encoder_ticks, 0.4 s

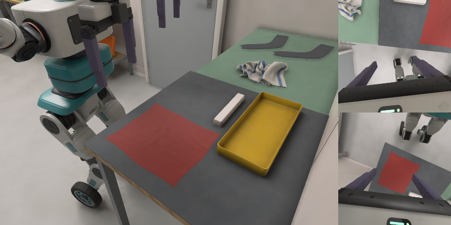R joints 143 41 -121 90 -53 98 -139, 441 -252 251, 0 0 -100, 0 100 0, 128. L joints 141 29 -112 89 133 -97 54, 417 143 271, 0 0 -100, 0 -100 0, 128. Torso joints 291. Base. Camera 781 -673 514, -33 71 -62, 91 40 -3
3672,2515,674,3067,1448,3166,461,128,3655,2377,772,3063,3565,945,2665,128,291,0,0,2048

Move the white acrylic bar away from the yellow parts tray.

3670,2515,674,3064,1447,3166,458,128,3652,2373,772,3059,3565,945,2664,128,291,7,0,2033
